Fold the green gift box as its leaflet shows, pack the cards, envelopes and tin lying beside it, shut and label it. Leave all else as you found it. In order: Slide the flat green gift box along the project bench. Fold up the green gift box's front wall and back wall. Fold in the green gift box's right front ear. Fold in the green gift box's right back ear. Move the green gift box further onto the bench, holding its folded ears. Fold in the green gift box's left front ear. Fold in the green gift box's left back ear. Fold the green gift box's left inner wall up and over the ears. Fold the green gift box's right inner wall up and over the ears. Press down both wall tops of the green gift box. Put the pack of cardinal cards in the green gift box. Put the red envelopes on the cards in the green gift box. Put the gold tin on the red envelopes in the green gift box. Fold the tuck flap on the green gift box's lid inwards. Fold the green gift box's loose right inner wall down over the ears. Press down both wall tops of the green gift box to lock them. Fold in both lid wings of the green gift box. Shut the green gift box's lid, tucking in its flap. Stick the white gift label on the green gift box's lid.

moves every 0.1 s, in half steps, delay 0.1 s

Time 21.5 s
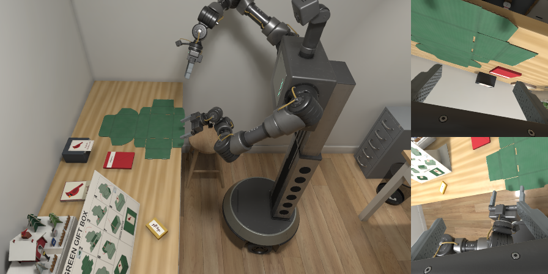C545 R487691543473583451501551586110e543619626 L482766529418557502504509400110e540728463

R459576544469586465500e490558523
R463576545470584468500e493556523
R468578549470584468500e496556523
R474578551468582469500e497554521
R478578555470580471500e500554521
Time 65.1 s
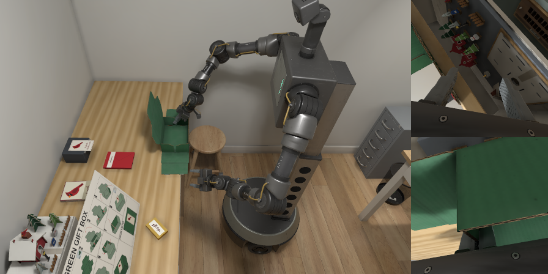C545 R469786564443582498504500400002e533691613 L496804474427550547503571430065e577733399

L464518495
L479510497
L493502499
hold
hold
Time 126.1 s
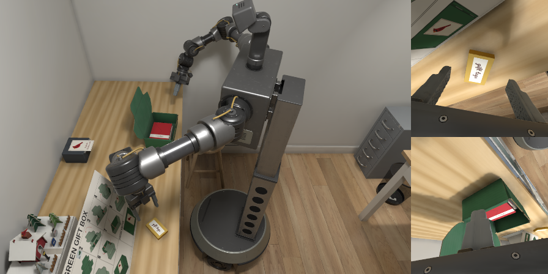C545 R469757595473582450588500452000e542668642 L455771403523595479570499571085e454665375

hold
hold
L497502503
R499502502
hold
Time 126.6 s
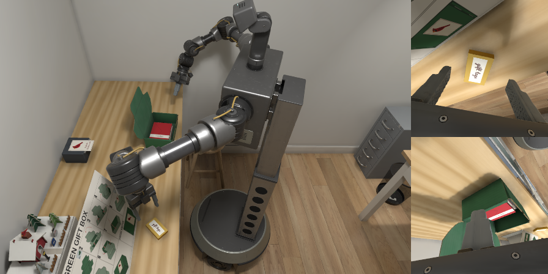C545 R469757595473582450588500452000e542668642 L455771404522595479570500571085e454665376

R500500500
L500500500
hold
L509514489500500500494
L527536473
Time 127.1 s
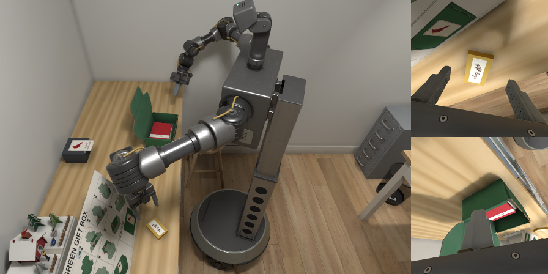C545 R469757595473582450588500452000e542668641 L455771404522595479570500571085e454665376

L538552459
L540560458e532546467
L533560465499498502494e529550473
L521554479
L511540491500500500495
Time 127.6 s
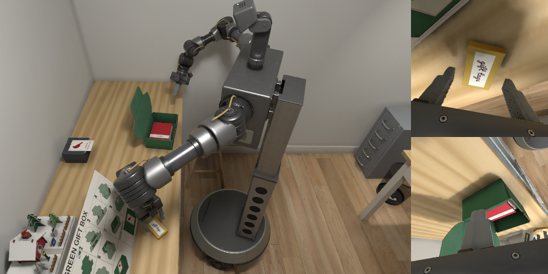C545 R469757595473582450588500452000e542668641 L464786394522595478570500572073e460677370

L504522498
L500510500502500501494
hold
L501500498500500500494
hold
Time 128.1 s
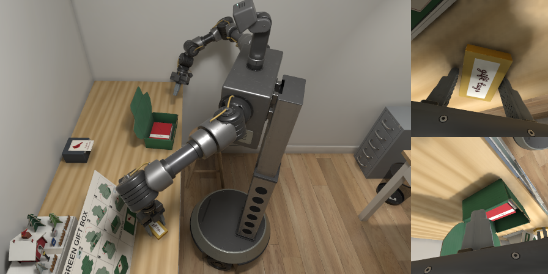C545 R469757595472582450588500452000e542668641 L464791394522595479570500572057e460679370

L499500502500500500494
hold
hold
hold
L501498498500500500494
hold
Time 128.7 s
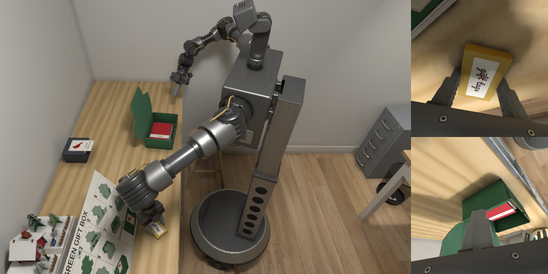C545 R469757595473582450588500452000e542668641 L464791394522595479570500572054e460679370

L500500500
hold
hold
hold
L502484501500496500500
L503458503500490500500
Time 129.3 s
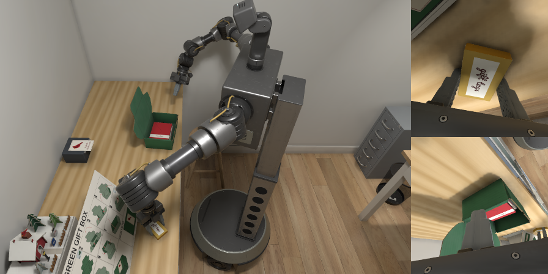C545 R469757595473582450588500452000e542668641 L464789394522595479569500572054e461678370

L510424506500476500500
L518394513500454500500
L538398533500440500500
L560428558498436499500
L560460590500436497500e489490509
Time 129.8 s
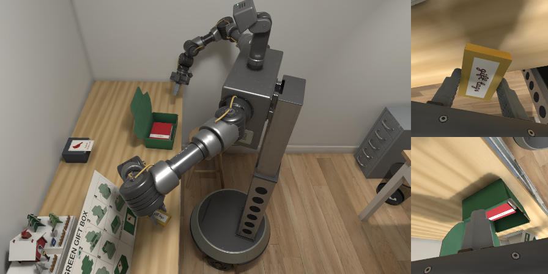C545 R469757595473582450588500452000e542668641 L470768399527596488539500592054e466669361

L534484615500438497500
L511496632500436497500
L497502636501436498500
L490500638502436501500
L489500637502436501500e451516577
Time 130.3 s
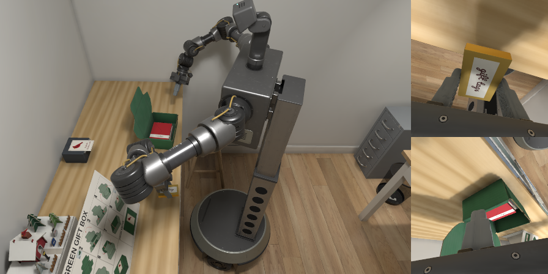C545 R469757595473582450588500452000e542668641 L476765435530595507476501597054e455672376

L487500635503436500500
L486500634501436498500
L486500634500436500500
L483500634500436500500
L482500633502436501500e472520601
